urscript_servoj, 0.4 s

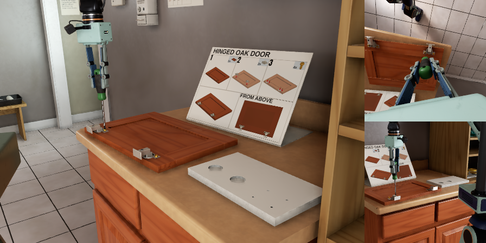R joints -53 30 12 84 -8 68 18, 293 467 190, 1 -2 -100, -75 66 -2, 31. Torso joints 407. Base. Camera 319 -657 378, 20 93 -29, 98 -22 -3
servoj([-0.9198, 0.5209, 0.2132, 1.4708, -0.1353, 1.1785, 0.3147])
rq_move(199)
set_torso([0.407])
set_base([0.000, 0.000, 0.0000])

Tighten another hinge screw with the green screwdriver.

servoj([-1.0425, 0.5201, 0.0296, 1.4681, -0.0273, 1.1726, 1.1655])
rq_move(213)
